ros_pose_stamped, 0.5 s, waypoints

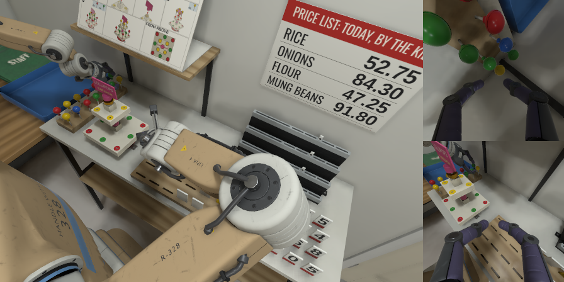R 412 4 1071, 45 62 -64, 81 -59 0, 17, tips 0 -17 146, 0 17 146. L 552 418 962, 66 24 -71, 35 74 57, 35, tips 0 26 146, 0 -25 147. Base. Camera 118 -365 1617, 55 32 -77, 62 -78 12
right_pose: {position: {x: 0.4125, y: 0.0037, z: 1.0714}, orientation: {x: -0.808, y: -0.409, z: -0.378, w: 0.192}}
right_gripper: {position: 0.0170}
right_thumb: {thumb_x: 0.0000, thumb_y: -0.0170, thumb_z: 0.1457}
right_index: {index_x: 0.0000, index_y: 0.0166, index_z: 0.1464}
left_pose: {position: {x: 0.5521, y: 0.4175, z: 0.9620}, orientation: {x: 0.275, y: 0.883, z: 0.230, w: 0.304}}
left_gripper: {position: 0.0346}
left_thumb: {thumb_x: 0.0000, thumb_y: 0.0260, thumb_z: 0.1459}
left_index: {index_x: 0.0000, index_y: -0.0252, index_z: 0.1465}
base: {forward: 0.0000, left: 0.0000, turn_left: 0.000}

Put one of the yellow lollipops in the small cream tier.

right_pose: {position: {x: 0.4123, y: 0.0039, z: 1.0711}, orientation: {x: -0.808, y: -0.409, z: -0.377, w: 0.193}}
right_gripper: {position: 0.0173}
right_thumb: {thumb_x: 0.0000, thumb_y: -0.0172, thumb_z: 0.1453}
right_index: {index_x: 0.0000, index_y: 0.0168, index_z: 0.1465}
left_pose: {position: {x: 0.5795, y: 0.4409, z: 0.9383}, orientation: {x: 0.202, y: 0.888, z: 0.271, w: 0.313}}
left_thumb: {thumb_x: 0.0000, thumb_y: 0.0262, thumb_z: 0.1460}
left_index: {index_x: 0.0000, index_y: -0.0257, index_z: 0.1464}
